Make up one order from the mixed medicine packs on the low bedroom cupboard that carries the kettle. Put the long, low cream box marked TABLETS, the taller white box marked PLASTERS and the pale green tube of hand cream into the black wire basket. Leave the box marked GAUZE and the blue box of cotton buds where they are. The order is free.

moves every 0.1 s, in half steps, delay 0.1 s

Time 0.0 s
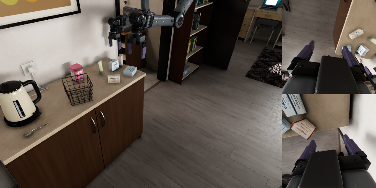C536 R442663642500600500422500563094e509607704 L492625518500600500422500563094e556585580

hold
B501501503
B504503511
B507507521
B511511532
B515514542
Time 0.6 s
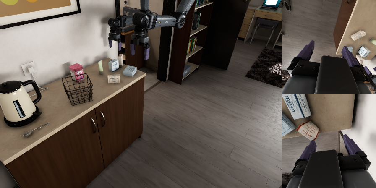C536 R444663635500600500419500559094e508607700 L499625512500600500419500559094e559585578

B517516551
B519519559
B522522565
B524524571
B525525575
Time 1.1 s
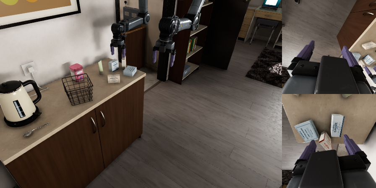C536 R455663596500600500408500540094e505607676 L536625489500600500408500540094e579585567

B525525577
B525526578
B525526578
B525526576
B524524573
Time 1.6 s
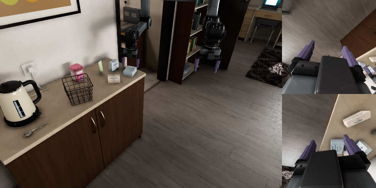C536 R484663550500600500401500512094e507607641 L592625471500600500401500512094e611585558

B522522568
B520520561
B518518553
B516515545
B512511536
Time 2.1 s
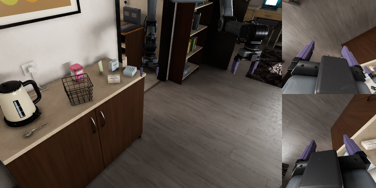C536 R516663521500600500401500488094e518607614 L640625469500600500401500488094e638585559

B509508526
B505505515
hold
hold
hold
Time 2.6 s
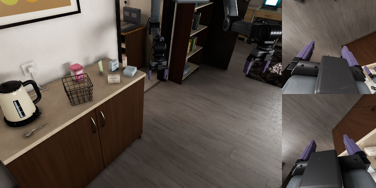C536 R526663514500600500402500481094e523607605 L653625471500600500402500481094e648585560

hold
hold
hold
R476492512500510500462
R447484524498524499500
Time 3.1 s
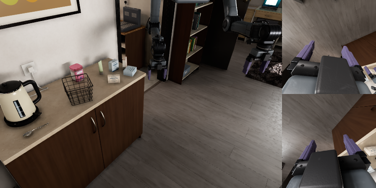C536 R526663515500600500402500482094e523607605 L653625471500600500402500481094e648585560

R425478537496540499500
R416474540496552501500
R411474541495558503500
R409474542495560503500
R411474543495560503500
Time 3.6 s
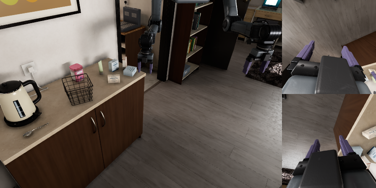C536 R501656526499600495405500532056e528605615 L653625471500600500402500481094e648585560

R411474543497560503500
R409474540495560503500
R409472540494560505500
R411474541494560507500
R409474542493560508500
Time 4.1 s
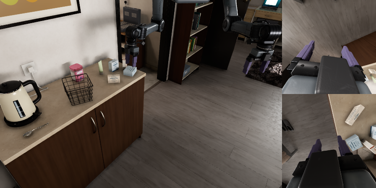C536 R477648538492599493438501578056e530604617 L653625471500600500402500481094e648585560

R409476542493560508500
R411478541495556509500
R414480540496550507500
R422486538498540506500
R440498528499524504500
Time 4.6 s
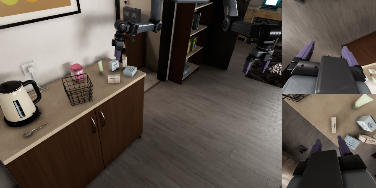C536 R455643548483598494480503598056e525605616 L653625471500600500402500481094e648585560

R459508519499512502500
R481508509
hold
R500500500501500502500
hold
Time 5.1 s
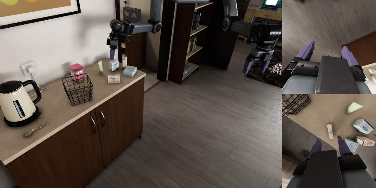C536 R448644552481598495488503599056e523606612 L653625471500600500402500481094e648585560

hold
hold
R500508500e501508498 L500508500e500508500
R500520500e501522498 L500520500e500520500
R500534500e498536499 L500534500e500534500
R500544500e501542498 L500544500e500542500
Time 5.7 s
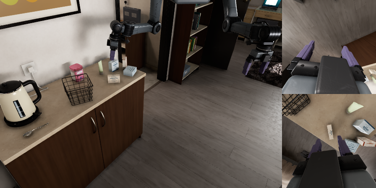C536 R448646552481598495488502599056e523607613 L653627471500600500402500481094e648587560

R500554500e506544495 L500554500e499544502
R500550500e503542497 L500550500e499542502
R500540500e500540500 L500542500e500542500
R500540500e500540500 L500540500e500542500
R500540500e500540500 L500540500e500542500
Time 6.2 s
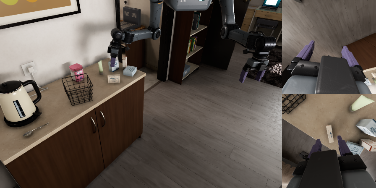C536 R448660552481598495488502599056e524621613 L653641471500600500402500481094e648601560

R500542500e501542498 L500542500e500542500
R500540500e498542499 L500540500e500542500
R500542500e500542500 L500540500e500542500
R500540500e500542500 L500540500e500542500
R500534500e495542503 L500534500e500542500
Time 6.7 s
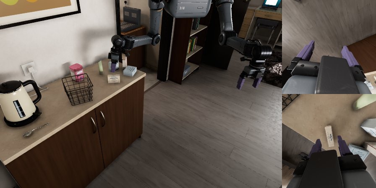C536 R448671552481598495488502599056e524630613 L653651471500600500402500481094e648610560

R500518500e493532504 L500520500e501532498
R500506500e496514501
Re498500499
hold
hold
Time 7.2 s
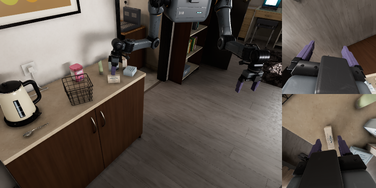C536 R448675552481598495488502599056e523637613 L653656471500600500402500481094e648617560

hold
R501520502504500495500
R503540505505500489500
R501548502505500491500 L500500500
R500548500
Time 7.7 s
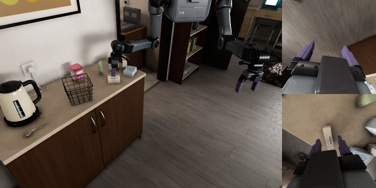C536 R448680552485599497488501599056e523637611 L653656471500600500402500481094e648617560

R500540500
R502530501500500500500
R500518500
R500506500
hold
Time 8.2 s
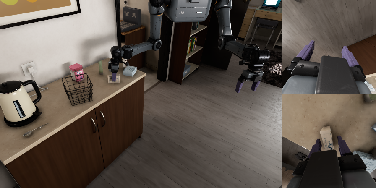C536 R448689552487599498488500599056e526638607 L653656471500600500402500481094e648617560

hold
R500500500500500500462
hold
hold
hold
hold
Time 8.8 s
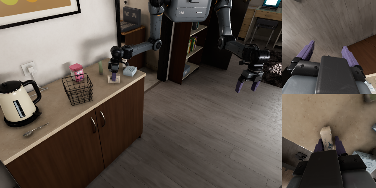C536 R448689552486599498488500599032e526638607 L653656471500600500402500481094e648617560

hold
R500496500
R500470500496500505500
R497438497493498510500
R487414488491492516500
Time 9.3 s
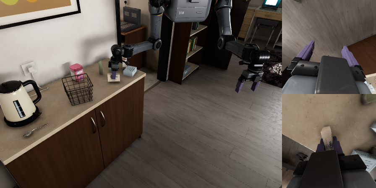C536 R448682552482598496487502599028e526637610 L653656471500600500402500481094e648617560

R472404475491490518500
R454410458491488516500
R441424444494488515500
R432438432494488513500
R427450429495486509500
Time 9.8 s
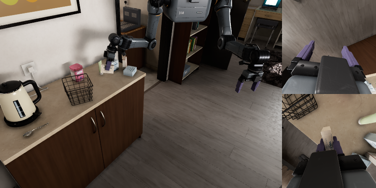C536 R435660540469594486476506597028e512637606 L653656471500600500402500481094e648617560

R424460426498486506500
R424464426499488504500
R423470428501488502500
R424474426502488501500
R424480426505488497500
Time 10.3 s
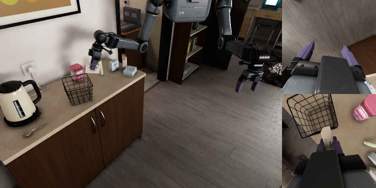C536 R416652522468593483465505594028e498635587 L653656471500600500402500481094e648617560

R424486426506488493500
R428496431507490492500
R437506438507492492500
R458522459506496493500
R479534479503498497500
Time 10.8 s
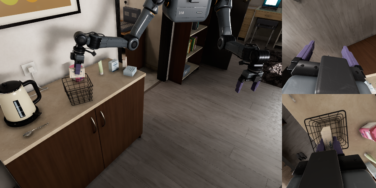C536 R396650503477596486457503590028e480621565 L653656471500600500402500481094e648617560

R494528492
hold
hold
hold
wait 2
R501526498504500495500
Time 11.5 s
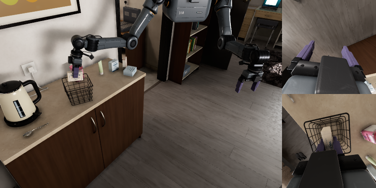C536 R395654502477597487456502590028e478618562 L653656471500600500402500481094e648617560

R502554499507500490500
R502574499510500486500
R502586501510500486500
R502584501
R502576501501500498500
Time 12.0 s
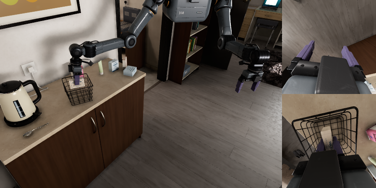C536 R395672501488599494456500590028e475613557 L653656471500600500402500481094e648617560

R502566501
R500552500
R500538500
R500528500
R498514499
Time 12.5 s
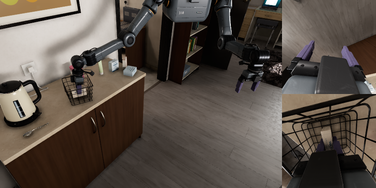C536 R396687501488599494456500590028e474611555 L653656471500600500402500481094e648617560

R498504499
hold
R502502501
hold
R502502501500500500513
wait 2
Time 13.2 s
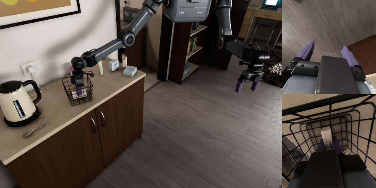C536 R396688501488599494456500590034e474610555 L653656471500600500402500481094e648617560

hold
R498496499
R498472499
R498444499
R500420500500496500500
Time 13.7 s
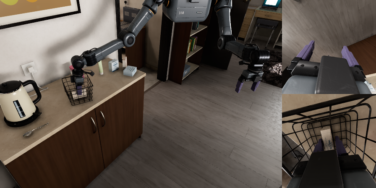C536 R395684501488599494457500590041e474611555 L653656471500600500402500481094e648617560

R503406505500492500500
R505406520499488504500
R510414538496482505500
R520436562493478510500
R522454581492476514500
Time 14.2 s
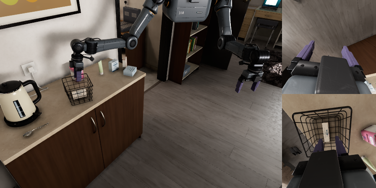C536 R397660507485598490446500584041e478618562 L653656471500600500402500481094e648617560

R525474593493476517500
R524484597495476517500
R526492599499478516500
R527498600502478515500
R526502599503478511500
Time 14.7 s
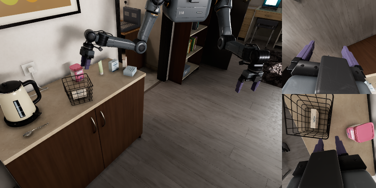C536 R405654535472594480428493569041e499634578 L653656471500600500402500481094e648617560

R526504599504476509500
R526506599505476510500
R528508598507478510500
R527512600508478507500
R526514599510478501500
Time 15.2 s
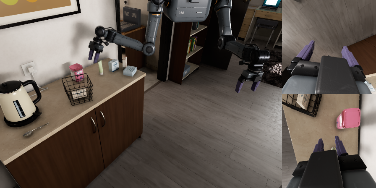C536 R412655560468592478417484554041e513636576 L653656471500600500402500481094e648617560

R524516590509482496500
R522518581509486496500
R516522561507492498500
R510524538503496497500
R505516518
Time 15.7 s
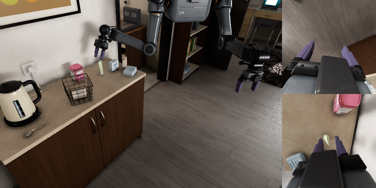C536 R417660581472594480410483541041e516635571 L653656471500600500402500481094e648617560

hold
hold
hold
R500522500503500490515
R502546501503500482500
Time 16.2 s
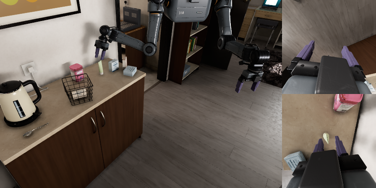C536 R418662582474595480410484540041e516635571 L653656471500600500402500481094e648617560

R501558502504500480500
R500560500503500482500
R500554500503500484500
R500542500501500488500
R500522500
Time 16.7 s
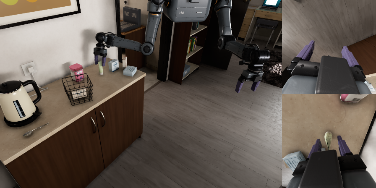C536 R418678582492598483408499540056e511636579 L653656471500600500402500481094e648617560

hold
hold
R500500500
R500500500500500500460
hold
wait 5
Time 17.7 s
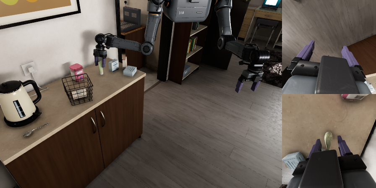C536 R418679582492598483408499540044e511636579 L653656471500600500402500481094e648617560

hold
hold
hold
R501496498499500502500
R496474491500498508493
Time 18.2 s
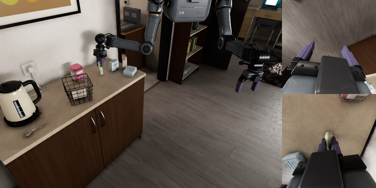C536 R418678582491598483408499540021e511636579 L653656471500600500402500481094e648617560

R492448479497496516504
R483434451495494517500
R474432426496490515500
R466434415496488515500
R465438413496486515500
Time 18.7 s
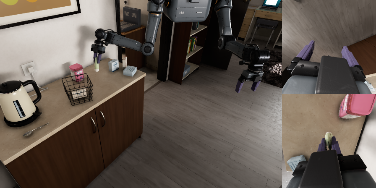C536 R412662568479595479407486534021e511635574 L653656471500600500402500481094e648617560

R466442409494486513500
R466444407495486511500
R466446407495486509500
R466448407493486508500
R466450407494488507500
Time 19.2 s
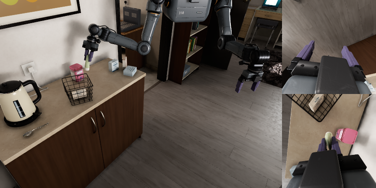C536 R404648545473592473405479523021e503633569 L653656471500600500402500481094e648617560

R465452406497488503500
R465456406500486500500
R465464405500486500500
R468486410499490498500
R472510423499492496500
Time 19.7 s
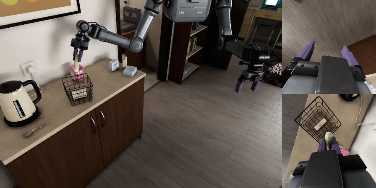C536 R394637517476592468403478511021e486622561 L653656471500600500402500481094e648617560

R482530453501494498500
R493540481
R501530498500500500500
hold
R500500500
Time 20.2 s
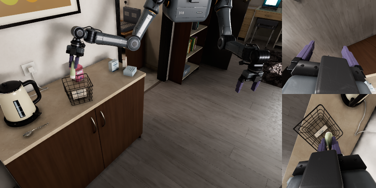C536 R391644510478592468403479508021e483621560 L653656471500600500402500481094e648617560

R500500500
R500506500501500496500
R500526500507498490500
R498548499514498481500
R498562499518500474500
